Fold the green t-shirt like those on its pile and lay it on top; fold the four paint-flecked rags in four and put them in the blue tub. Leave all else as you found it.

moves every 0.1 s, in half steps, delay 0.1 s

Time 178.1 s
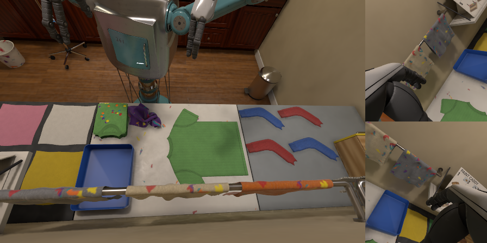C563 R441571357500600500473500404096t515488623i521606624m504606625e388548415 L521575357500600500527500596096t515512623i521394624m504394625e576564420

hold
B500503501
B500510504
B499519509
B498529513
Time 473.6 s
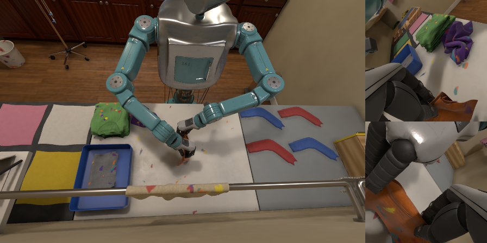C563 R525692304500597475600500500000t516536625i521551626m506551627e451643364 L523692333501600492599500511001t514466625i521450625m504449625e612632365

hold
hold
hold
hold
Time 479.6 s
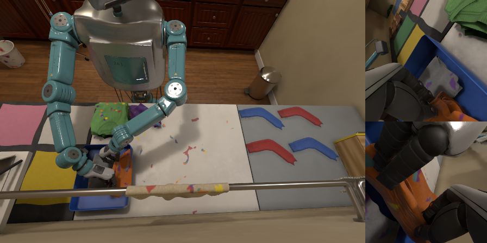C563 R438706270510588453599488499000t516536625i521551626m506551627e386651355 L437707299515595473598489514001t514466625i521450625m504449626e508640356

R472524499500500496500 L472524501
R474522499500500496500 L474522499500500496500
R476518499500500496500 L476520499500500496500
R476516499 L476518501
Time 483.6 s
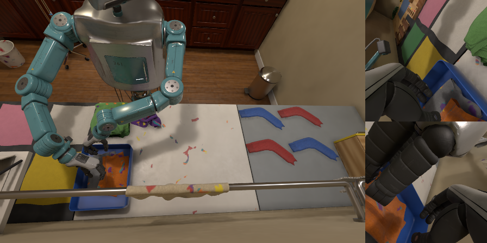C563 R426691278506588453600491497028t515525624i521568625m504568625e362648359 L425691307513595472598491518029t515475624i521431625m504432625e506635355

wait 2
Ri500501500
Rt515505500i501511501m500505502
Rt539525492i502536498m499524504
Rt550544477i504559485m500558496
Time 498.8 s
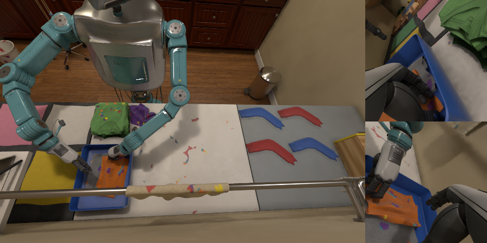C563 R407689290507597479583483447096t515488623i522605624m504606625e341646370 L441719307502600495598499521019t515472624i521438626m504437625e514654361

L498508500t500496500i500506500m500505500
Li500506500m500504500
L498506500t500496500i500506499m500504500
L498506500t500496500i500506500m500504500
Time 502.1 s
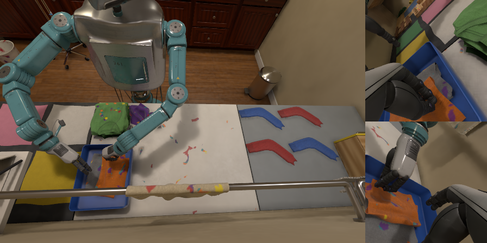C563 R407689290507597479583483447096t515488623i522605624m504606625e341646370 L438708304503600495598498521000t514456623i523449626m503450625e511648358

hold
hold
Lm501500500
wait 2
L502504500500494504500t500505501i500497501m499494501
L504508502500488508500t500517501i500486501m499483502
L506510504500484508500t500524501i501479501m499480501
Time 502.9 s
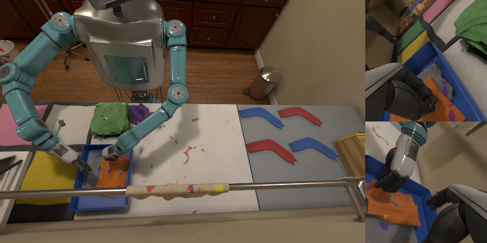C563 R407689290507597479583483447096t515488623i522605624m504606625e341646370 L439709304501600495597501525002t514461624i523445626m503444626e513649359

L506510504500482508500t500520500i500481500m501487499
L506512502500484508500i499488499m501490499
L506512502500484508500i498496499e524504505
L506510502500484508500t501501500
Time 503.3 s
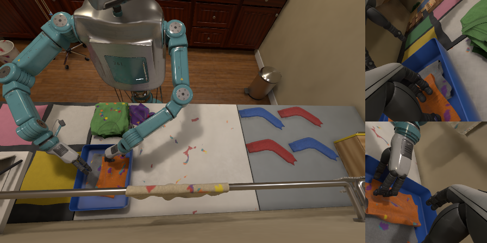C563 R407689290507597479583483447096t515488623i522605624m504606625e341646370 L440711305496600495593506536038t514480624i522426626m504428625e518650360

L506508502502484510500
L506510504502484510500
L506512504500486508500
L504516504500490504500
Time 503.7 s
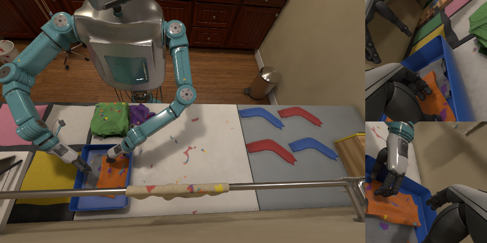C563 R407689290507597479583483447096t515488623i522605624m504606625e341646370 L441713305490599494588511546039t515480624i521426626m504426626e521652361

L502518502
L502520500
L502520500
L502516500
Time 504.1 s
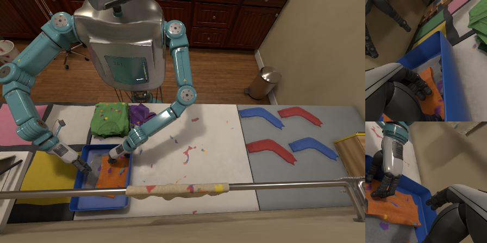C563 R407689290507597479583483447096t515488623i522605624m504606625e341646370 L441717306490599494587512549039t515480624i521426626m504426626e522654362

L500510500
L500508500
L500508500i500501500
L502510500t501499501m501501500
hold
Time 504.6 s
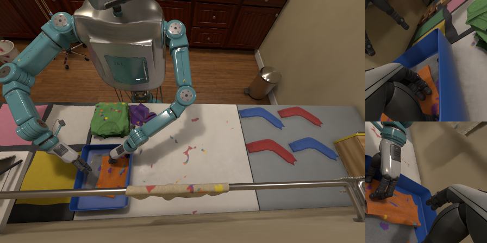C563 R407689291507597479583483447096t515488623i522605624m504606625e341646370 L441718306489599494587512549039t515480624i521427626m504427625e521655362

Li499500500
L500510502
L500510502i499500499
hold
Lt500499500
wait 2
Li501500501
Lm499499500
hold
Lm499499499
hold
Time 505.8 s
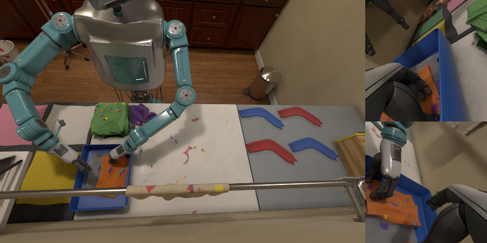C563 R407689291507597479583483447096t515488623i522605624m504606625e341646370 L441718306490599494587512549038t515480625i521427626m504426625e521655362

hold
Lm501500501
hold
Lt500499500i500501500
Lt500499499
hold
hold
Lm500501500
Li500500499
hold
hold
Lt500499501m499500500
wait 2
L500508500i500499501m500502500
L498506500t500495500i500503501m501505500
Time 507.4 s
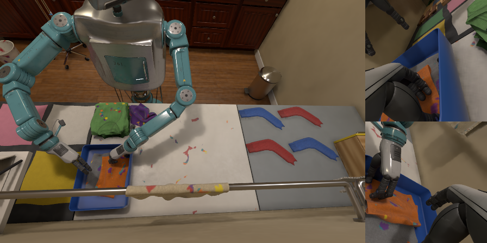C563 R407689291507597479583483447096t515488623i522605624m504606625e341646370 L441718306490599494587512549037t515479624i521427625m503427625e521655362

L496506500m501505500
L496506498i500505500m500505500
L496506498t500495500i500506500m500505500
L496506500i500506500m500505500
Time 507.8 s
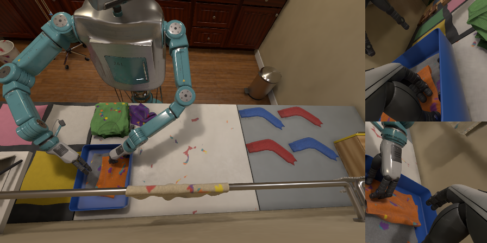C563 R407689290507597479583483447096t515488623i522605624m504606625e341646370 L440718305489599494587512549028t515475624i521431626m504433626e520655362

L496506500t500496500i500506500m500506500
L498506500t500495500i500507500m500506500
L498506500i500507500m500506500
L498506500t500495500i500507500m500506500
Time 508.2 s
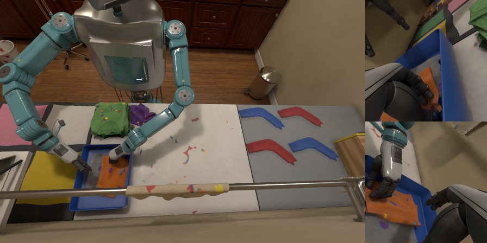C563 R407689290507597479583483447096t515488623i522605624m504606625e341646370 L439718305489599494586513549016t515469625i521438626m504440626e520655362

L498506500t500495500i500508500m500506500
L498506500t500495500i500508499m500506500
L500508500t500495500i500509499m500506500
L500508500t500495500i500508499m500506500
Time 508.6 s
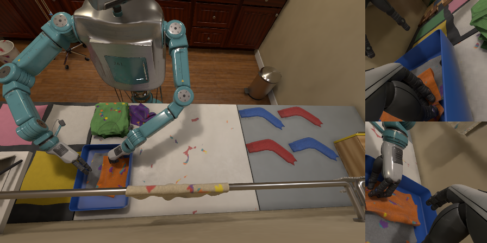C563 R407689290507597479583483447096t515488623i522605624m504606625e341646370 L439718304489599494586513549004t515465625i522445626m504446626e519655362

L500508500t500494499i500507498m500506499
Lt500493499i499506498m500506499
Lt501491497i499506498m500504498
Lt503477492i498514494m501508496
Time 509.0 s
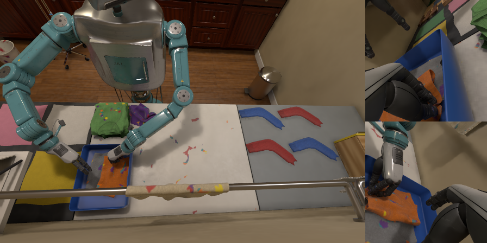C563 R407689290507597479583483447096t515488623i522605624m504606625e341646370 L438718304489599494586513549000t514465625i521450625m504450626e518655362

Lt505465484i497522489m501512493
Lt505462481i496525487m501513493
Li494523488
Lt506463481i496524487
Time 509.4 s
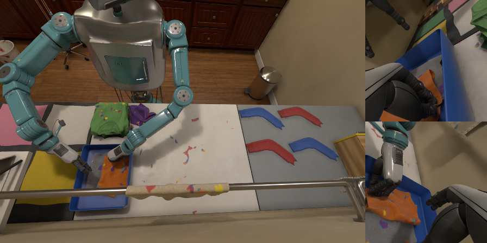C563 R407689291507597479583483447096t515488623i522605624m504606625e341646370 L438718304489599494587513549000t513463625i522451625m506451626e518655362

hold
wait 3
L500496498500502498500
L500484496500504496500
L498476496500504494500
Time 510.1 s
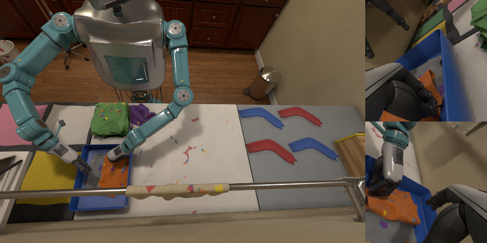C563 R407689290507597479583483447096t515488623i522605624m504606625e341646370 L439717304490599494587511547000t513463625i521451625m506451626e518654361

L498472496500504494500
L498472496500504494500e494474490
L498472494500502494500
L498474496500502494500
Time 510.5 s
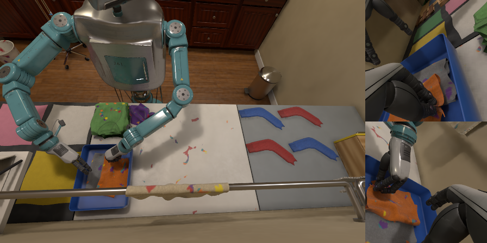C563 R407689290507597479583483447096t515488623i522605624m504606625e341646370 L438711303495600494589507545000t513463625i521451625m506451626e517649359

L498476496500504496500
L498484496
hold
hold
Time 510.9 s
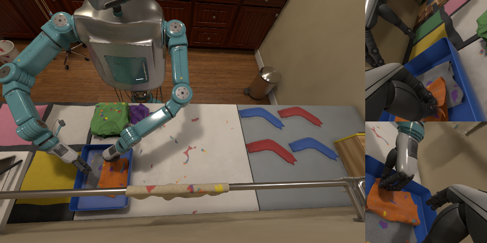C563 R407689290507597479583483447096t515488623i522605624m504606625e341646370 L438708302496600494590506544000t513463625i521451625m506451626e516648359

L500500502
hold
hold
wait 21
R488492512504508498500t500506501i500496501m500498500 L498482492498498500500
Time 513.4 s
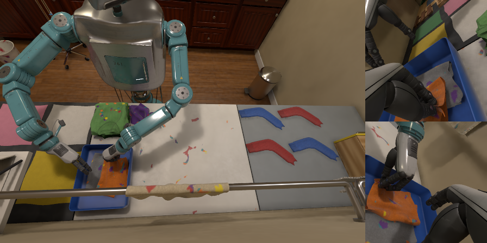C563 R407689290507597479583483447096t515488623i522605624m504606625e341646370 L438708303496600494590506544000t513463625i521451625m506451626e517647359

R475484525508514496500t500512501i500488501m500493500 L497464484496496502500
R469480531508516496500t500516501i500484501m500488500 L495454482496496504500
R469480531508518496500t499513500i500487500m500488500 L495454482496496504500
R469480531510518494500t499506500i500495500m500488500 L495450482494496504500
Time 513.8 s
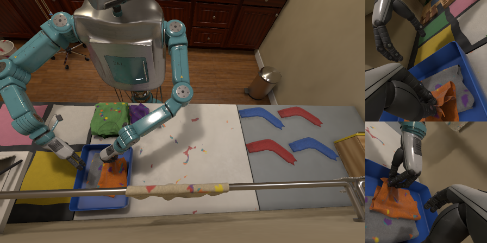C563 R402686296507598483576484437074t516503624i521590625m504596625e335643375 L437700299495599492588509546000t513463625i521451625m506451626e517644358

R469480531510518494500t500506500i500494500m500489500 L495448482494496506500
R471480529510518492500t500511500i500493500m500498500 L497446482494496506500
R475478527510518492500t500503500i500498500m500499500 L497444484494496508500e508472494
R479478525512518492500t500504500i500498500m500498500 L498442486494494508500
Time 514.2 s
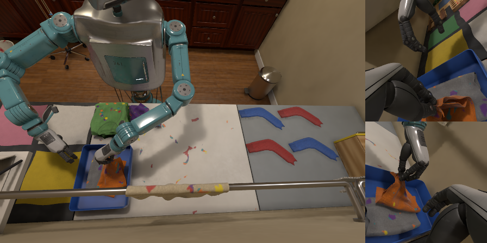C563 R396681303511599489566485426059t515512624i521583625m504588625e328641380 L436688295491599487586515548000t513463625i521451625m506451626e518639357

R483478521512518490500t500497500i500501500m500496500 L498440490496494508500
R485478520512520490500 L498438490496494510500
R485478520512520490500 L498436490494494510500
R487478518510518488500 L498434492492494512500
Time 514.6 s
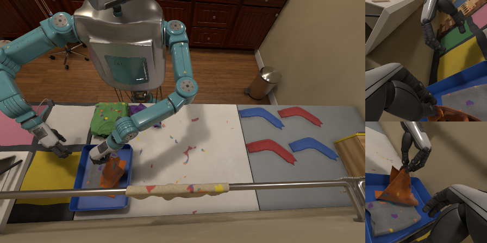C563 R393676307516599496554488417060t515510624i521584625m504585625e325638384 L436675293485597482583522551000t513463625i521451625m506451626e520634356

R489478516510518488500 L498434492492494512500
R489480516512518488500 L498432492494494512500
R490478514512518486500 L500432494492494512500e514472500
R492480514510518486500 L500432496492492512500
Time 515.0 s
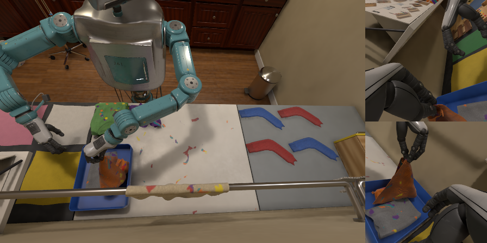C563 R391673310523597501543490410060t515509624i521584625m504585625e323637387 L435663291479595477579531553000t513463625i521451625m506451626e522631356

R494480514511518484500 L500430498492492514500
R496480514511518484500 L500430498492492512500
R496478512511520484500 L502430500492492512500
R498478514511520482500 L502430504492494512500
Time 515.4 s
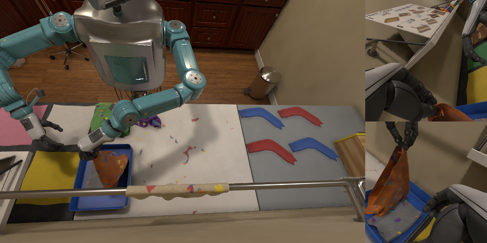C563 R390667314536593504528494404060t515509624i521584625m504585625e320635391 L435646290471591469572542556000t513463625i521451625m506451626e526625357

R498478514509522482500 L502428504492494512500
R500480514509522482500 L504428504492492512500e514474504
R500480512509522480500 L504426506492492514500e510472502
R500480512507520480500 L504430508494494512500
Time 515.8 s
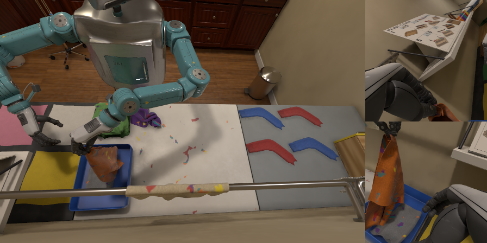C563 R390663316547588504513497401060t515509624i521584625m504585625e319634394 L435633291466586463566550556000t513463625i521451625m506451626e528622357

R500480510505520482500 L504434508494494512500
R500482510505520482500 L504438508494494510500
R502484508503518482500 L506442510494496508500
R502484506501516484500 L508446512496496506500
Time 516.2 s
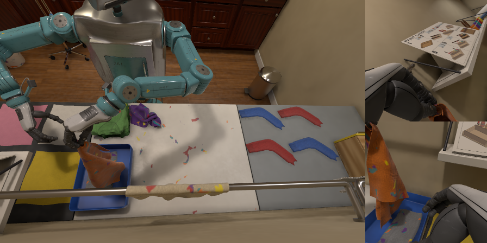C563 R390659318559581499498500400060t515509624i521584625m504585625e316632399 L436619292461582457559558556000t513463625i521451625m506451626e530617358

R504484506499516484500 L509452518498498506500
R504486506498516486500 L513454524498498506500
R506488506498514486500 L519458529498498506500
R508490506498514488500 L525460535498498506500e532484515
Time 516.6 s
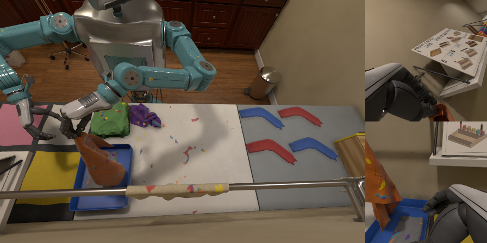C563 R392655319568573490486500401060t515509624i521584625m504585625e315631403 L439608297458579455555562556000t513463625i521451625m506451626e534613360

R506490504498514488500 L527464539498498504500e533482517
R506490504498512490500 L529468541498498502500
R508490504498510490500 L527468541498498502500
R508492502498510490500 L527472541500500502500
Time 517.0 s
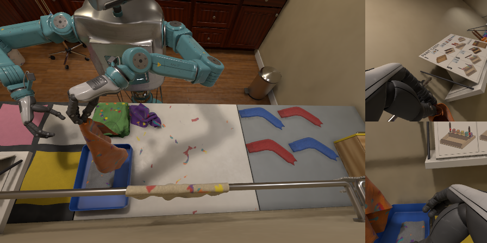C563 R393653320571568484478500403060t515509624i521584625m504585625e314631404 L444601305457577453553564556000t513463625i521451625m506451626e539611363

R508492502498508492500 L525476539
R504494500498506496500 L517486525500500502500
R502498500498502498500
hold
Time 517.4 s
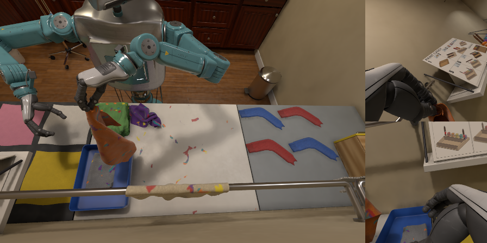C563 R395652320574564479473500404060t515509624i521584625m504585625e314631405 L448597311456576452552565556000t513463625i521451625m506451626e544609366

hold
hold
hold
hold
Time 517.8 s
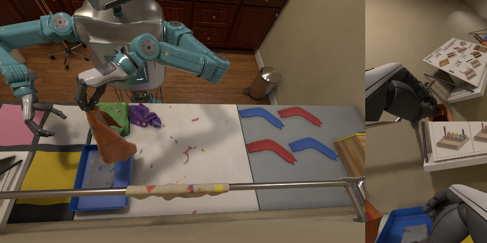C563 R395652320574564479473500404060t515509624i521584625m504585625e314631405 L448597311456576453552565556000t513463625i521451625m506451626e544609366

hold
hold
hold
hold
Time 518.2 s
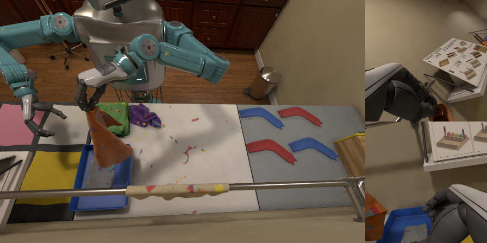C563 R394652320574564479473500404060t515509624i521584625m504585625e314631405 L448597311456576453552565556000t513463625i521451625m506451626e544609366

hold
hold
hold
hold
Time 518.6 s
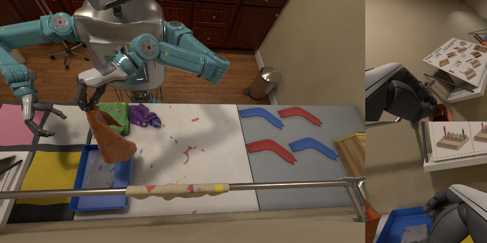C563 R394652320574564479473500404060t515509624i521584625m504585625e314631405 L448597311456576453552565556000t513463625i521451625m506451626e544609366

hold
hold
hold
hold
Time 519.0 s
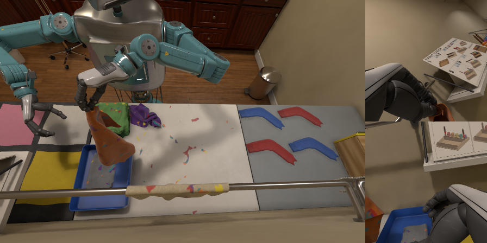C563 R394652320574564479473500404060t515509624i521584625m504585625e314631405 L448597311456576453552565556000t513463625i521451625m506451626e544609366

hold
hold
hold
hold
